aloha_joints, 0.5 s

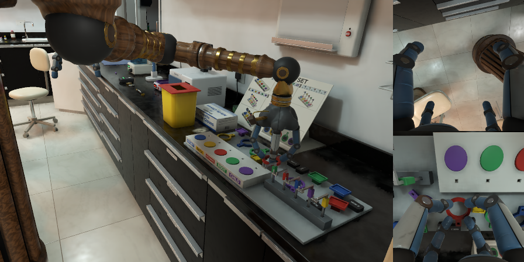R joints -17 81 97 109 101 87 76, 542 -562 70, 0 0 -100, 98 19 0, 43, tips 0 -30 178, 33 -1 178, 0 32 178, -33 -1 178. L joints 67 106 -85 131 -75 83 -26, 508 266 264, 0 0 -100, 0 -100 0, 195, tips 0 110 179, 110 0 179, 0 -110 179, -110 0 179. Torso joints 364. Base. Camera -336 -696 506, 83 40 -39, 45 -89 4
[1.163, 1.843, -1.485, 2.291, -1.312, 1.456, -0.446, 1.00, 0.000, 0.110, 0.179, 0.110, 0.000, 0.179, 0.000, -0.110, 0.179, -0.110, 0.000, 0.179, -0.303, 1.409, 1.686, 1.904, 1.771, 1.517, 1.331, 0.22, 0.000, -0.030, 0.178, 0.033, -0.001, 0.178, 0.000, 0.032, 0.178, -0.033, -0.001, 0.178, 0.364, 0.000, 0.000, 0.000]

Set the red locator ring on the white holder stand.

[1.163, 1.843, -1.484, 2.290, -1.311, 1.456, -0.446, 1.00, 0.000, 0.110, 0.179, 0.110, 0.000, 0.179, 0.000, -0.110, 0.179, -0.110, 0.000, 0.179, -0.538, 1.468, 1.678, 2.094, 1.719, 1.533, 1.377, 0.15, 0.000, -0.021, 0.174, 0.017, 0.000, 0.171, 0.000, 0.017, 0.171, -0.016, 0.000, 0.171, 0.363, 0.000, 0.000, 0.000]
